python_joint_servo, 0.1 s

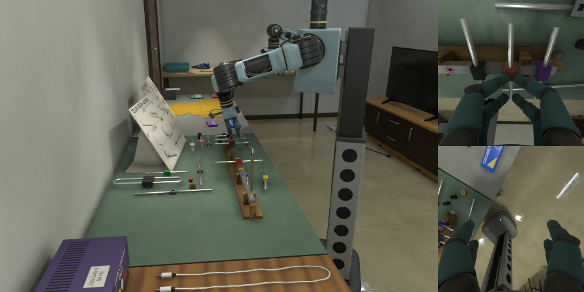R joints 125 110 -107 133 -87 109 -31, 292 -409 310, 0 0 -100, -57 -82 0, 112, tips 19 -66 131, 19 66 131, -19 66 131, -19 -66 131. L joints 73 15 -100 85 -91 74 3, 390 -13 91, -22 -8 -97, 39 -92 -1, 6, tips 18 12 131, 19 -10 131, -19 -11 131, -19 9 131. Torso joints 747. Base. Camera -39 1504 579, 30 -90 -33, -95 -31 -1
right.servo_j([2.174, 1.927, -1.861, 2.322, -1.527, 1.907, -0.536])
right.gripper.move(0.112)
right.move_thumb(0.019, -0.066, 0.131)
right.move_index(0.019, 0.066, 0.131)
right.move_middle(-0.019, 0.066, 0.131)
right.move_ring(-0.019, -0.066, 0.131)
left.servo_j([1.281, 0.257, -1.746, 1.482, -1.588, 1.294, 0.048])
left.gripper.move(0.006)
left.move_thumb(0.018, 0.012, 0.131)
left.move_index(0.019, -0.010, 0.131)
left.move_middle(-0.019, -0.011, 0.131)
left.move_ring(-0.019, 0.009, 0.131)
torso.move(0.747)
base.move(0.000, 0.000, 0.000)

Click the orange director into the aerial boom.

right.servo_j([2.173, 1.922, -1.863, 2.317, -1.527, 1.904, -0.537])
left.servo_j([1.265, 0.248, -1.755, 1.459, -1.596, 1.280, 0.036])
left.gripper.move(0.000)
left.move_thumb(0.018, 0.008, 0.131)
left.move_index(0.019, -0.007, 0.131)
left.move_middle(-0.019, -0.007, 0.131)
left.move_ring(-0.019, 0.005, 0.131)
